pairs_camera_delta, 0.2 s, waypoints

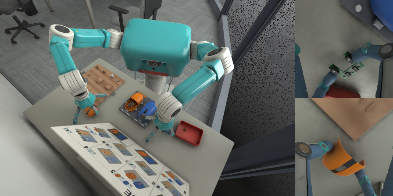R -269 54 691, -2 53 85, 79 52 -31, 51, tips 0 -32 123, 94 0 111, 0 33 123, -92 0 112. L 66 136 661, -2 52 85, -68 -63 37, 34, tips 0 24 111, 91 0 113, 0 -24 110, -91 0 113. Base. Camera 644, 2 -53 -84

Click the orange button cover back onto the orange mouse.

R: position x=+10 y=-29 z=-15 rotation rx=+0.0 ry=-0.1 rz=+0.0 grip=-15 thumb thumb_x=+0 thumb_y=+4 thumb_z=-1 index index_x=-5 index_y=+0 index_z=+4 middle middle_x=+0 middle_y=-6 middle_z=-1 ring ring_x=+3 ring_y=+0 ring_z=+3 | L: position x=-13 y=-27 z=-25 rotation rx=-0.2 ry=-0.2 rz=-1.1 grip=-15 thumb thumb_x=+0 thumb_y=-2 thumb_z=-1 index index_x=-1 index_y=+0 index_z=+0 middle middle_x=+0 middle_y=+3 middle_z=-1 ring ring_x=+4 ring_y=+0 ring_z=+3 | base forward=+0 left=+0 turn_left=+0.0
